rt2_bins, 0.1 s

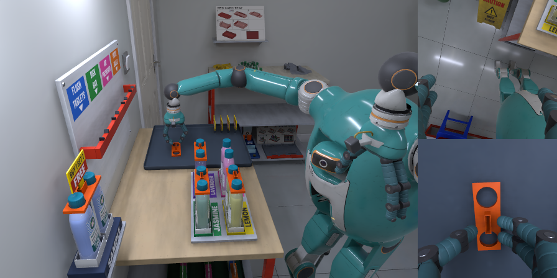R 513 -536 55, 0 0 -100, 98 -19 0, 24, tips 0 -21 145, 12 20 146, -12 21 147. L 270 255 316, 0 0 -100, 0 -100 0, 126, tips 0 75 145, 12 -74 147, -12 -74 147. Base. Camera 714 594 676, -27 -84 -47, -95 30 0

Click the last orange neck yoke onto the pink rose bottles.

0 128 128 123 128 128 128 222 128 130 127 128 127 128 128 126 128 128 128 128 128 128 128 0 128 128 128 128 128 128 128 128 128 128 128 128
